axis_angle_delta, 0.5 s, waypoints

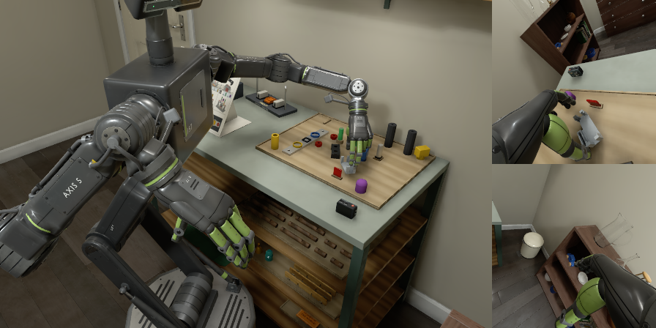R 316 -462 358, 0 0 -100, 100 0 0, 96, tips 15 -12 123, 21 106 124, 4 106 125, -13 107 122, -28 104 102. L 525 330 79, -2 -1 -100, -24 97 0, 87, tips 15 4 124, 24 -97 125, 6 -98 125, -10 -40 66, -21 -39 60. Base. Camera 495 -877 801, -23 80 -55, 96 27 -1

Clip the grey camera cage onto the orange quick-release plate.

right position: 0.0 0.0 0.0
left position: -0.2 0.3 -2.9; rotation: 0.30 -0.95 0.03 0.7; gripper: 8.6; thumb: 0.0 0.0 0.0; index: 0.0 0.1 0.0; middle: 0.1 0.1 0.0; ring: 0.0 0.0 -0.1; little: 0.0 0.0 -0.1
base: 0.0 0.0 0.0
